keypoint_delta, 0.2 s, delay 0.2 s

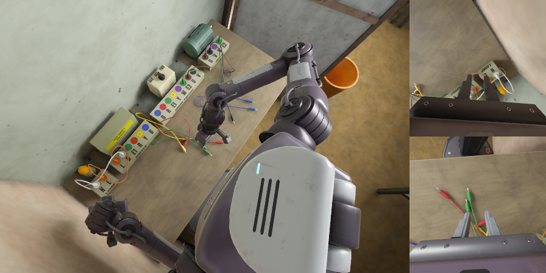R 45 993 232, -11 96 -25, -62 -26 -74, 30. L -284 888 -26, -17 98 12, -97 -15 -17, 24. Base. Camera 1939, 4 97 25, 100 -5 0

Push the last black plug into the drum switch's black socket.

R549515591534494481513504503 B500500500
